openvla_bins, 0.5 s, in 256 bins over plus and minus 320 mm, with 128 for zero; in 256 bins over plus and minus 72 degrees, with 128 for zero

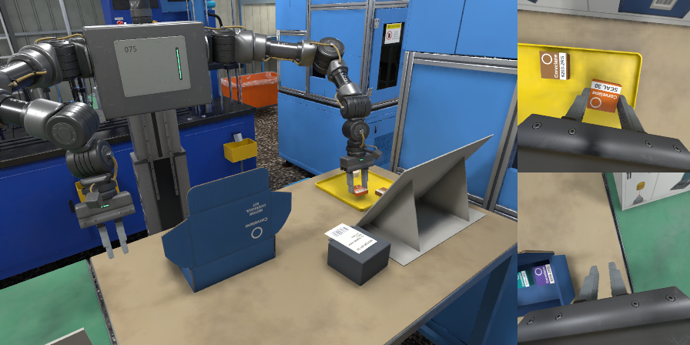R -315 172 763, 20 97 17, -86 25 -45, 19. L 354 53 1225, 12 95 28, -91 21 -35, 48. Base. Camera 633, -4 -90 -43

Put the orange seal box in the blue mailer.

128 128 128 128 128 128 45 106 111 106 128 127 128 89 128 128 128
